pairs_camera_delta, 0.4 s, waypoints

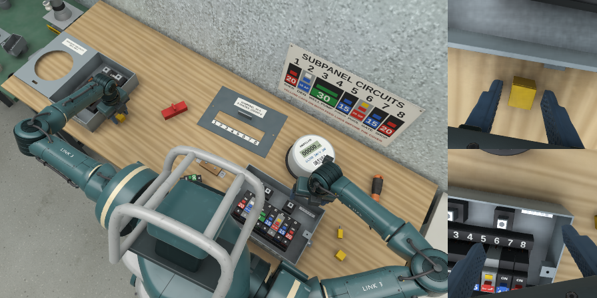R 264 157 1052, -1 42 91, 98 18 -7, 87. L -404 -127 1302, -3 42 91, 61 -71 35, 45. Base. Camera 1977, 1 -42 -91

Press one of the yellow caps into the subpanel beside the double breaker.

R: position x=+0 y=+0 z=+0 | L: position x=+0 y=+2 z=+4 rotation rx=+0.1 ry=+0.1 rz=+0.0
